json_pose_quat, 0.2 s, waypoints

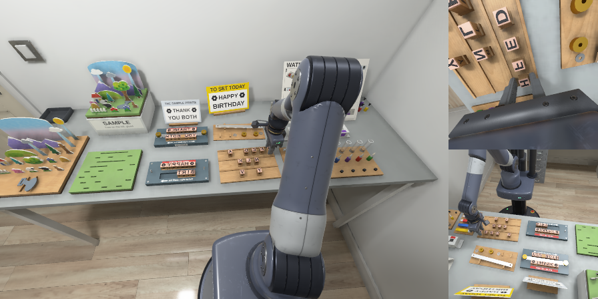R 523 -96 32, 0 0 -100, 100 3 0, 29. Base. Camera 17 148 685, 62 -5 -78, -7 -100 0
{"arm": {"position": [0.523, -0.096, 0.032], "rotation": [0.002, -0.695, -0.719, -0.001], "gripper": 0.029}, "base": [0.000, 0.000, 0.000]}

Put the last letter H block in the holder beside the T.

{"arm": {"position": [0.524, -0.097, 0.033], "gripper": 0.000}}
